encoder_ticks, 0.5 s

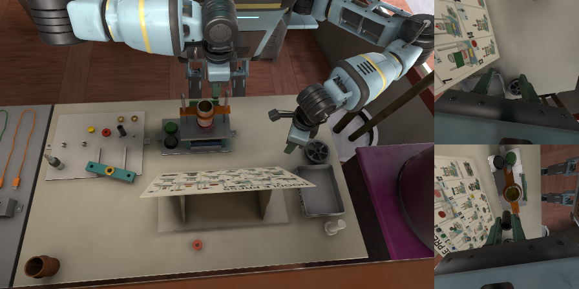R joints 142 23 -91 113 -62 89 -1, 368 -50 305, 0 0 -100, -100 -1 0, 20. L joints 127 42 -106 112 96 -79 -47, 459 183 143, 0 0 -100, -91 42 0, 54. Torso joints 428. Base. Camera 808 -98 866, -44 6 -90, 7 100 4
3666,2315,1013,3334,1338,3065,2035,20,3493,2527,839,3326,3139,1147,1519,54,428,0,0,2048

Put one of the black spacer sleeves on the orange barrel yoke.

3678,2243,1024,3335,1353,3038,2102,1,3494,2528,839,3326,3139,1147,1519,54,428,0,0,2048
